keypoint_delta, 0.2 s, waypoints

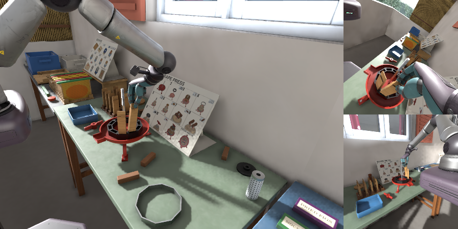R -138 346 752, -17 98 -4, -68 -9 73, 2, tips 15 38 124, 23 55 125, 6 54 126, -10 43 55, -22 42 51. Base. Camera 569, 2 46 89, 100 -5 0

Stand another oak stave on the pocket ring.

R501502500496500504502501498t500520492i498490496m499489495r500500500l500500500 B500500500
